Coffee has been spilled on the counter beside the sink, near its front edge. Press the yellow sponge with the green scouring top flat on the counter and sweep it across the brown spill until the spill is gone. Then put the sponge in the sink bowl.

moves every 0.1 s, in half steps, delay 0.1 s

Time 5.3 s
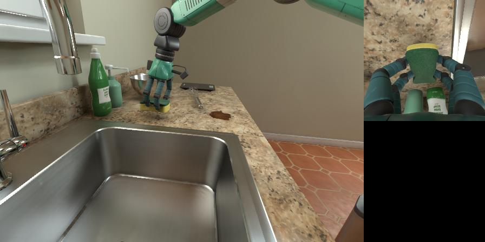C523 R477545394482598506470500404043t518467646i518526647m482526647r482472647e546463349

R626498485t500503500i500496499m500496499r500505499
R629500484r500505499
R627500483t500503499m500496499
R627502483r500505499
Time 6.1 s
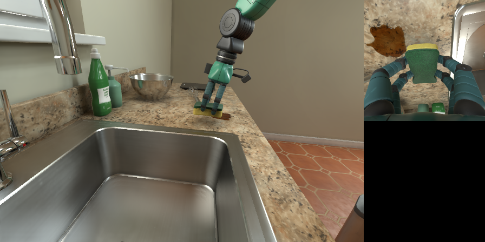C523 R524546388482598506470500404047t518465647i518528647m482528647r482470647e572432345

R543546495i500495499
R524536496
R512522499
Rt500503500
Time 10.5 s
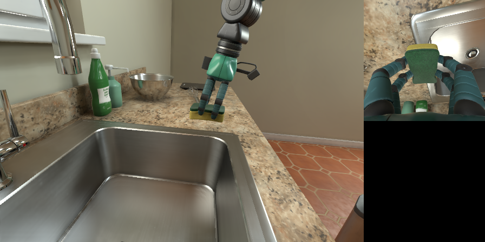C523 R515539362483598506472501404047t518465647i518528647m482529647r482469647e572424330

R409502414497498501500
R411506415497498501500
R415526419
R424548428500498500500
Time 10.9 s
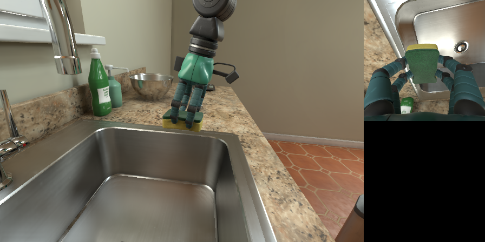C523 R498540346483598505473500404047t518465647i518528647m482529647r482469647e562428322

R441580443
R457602461
R476618477
R488622489
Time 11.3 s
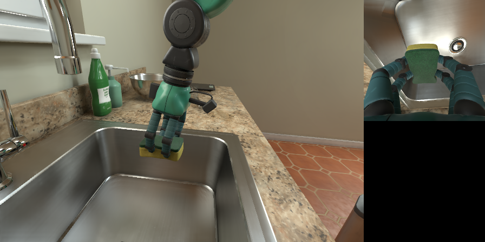C523 R487556336483599505474500403047t518465647i518528647m482529647r482469647e549438318

R496624496
R497622496
R496616496
R495602497
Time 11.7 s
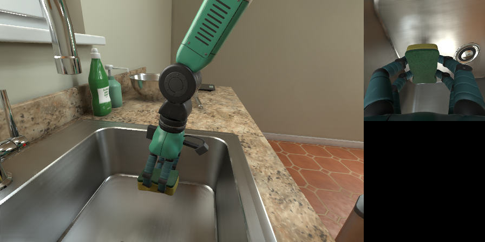C523 R485580334483598505474500403047t518465647i518528647m482529647r482469647e538453320

R498578499
R498554499
R499536497
R499528497
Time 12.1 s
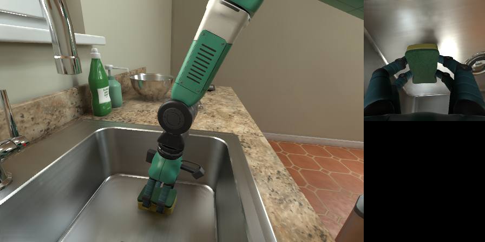C523 R485594334483598505474500403047t518465647i518528647m482529647r482469647e531466322

R500516500
hold
hold
hold
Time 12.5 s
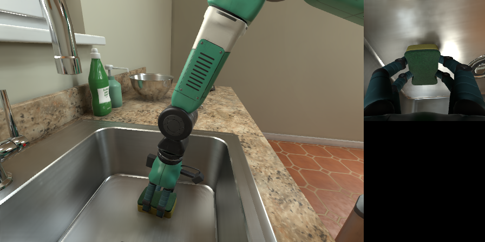C523 R485597334483598505474500403047t518465647i518528647m482529647r482469647e530468322

R500500500
hold
hold
hold
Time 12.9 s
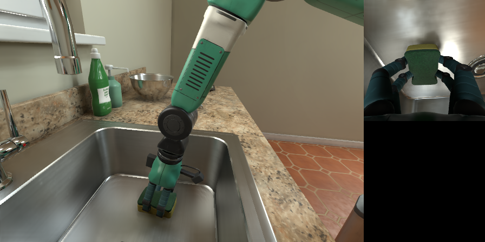C523 R485596334483598505474500403047t518465647i518528647m482529647r482469647e530468322

R500500500
hold
hold
hold
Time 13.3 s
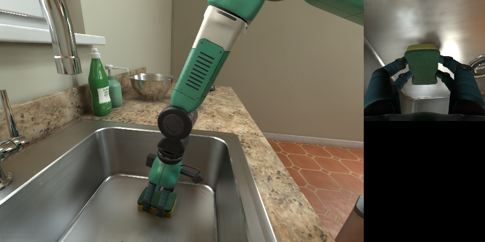C523 R485596334483598505474500403047t518465647i518528647m482529647r482469647e530468322

hold
R500502500t500502500i500498500m500497500r500504500
R500504500t500494500i500508500m500507500r500494500
Rt500486500i500519500m500519500r500483500
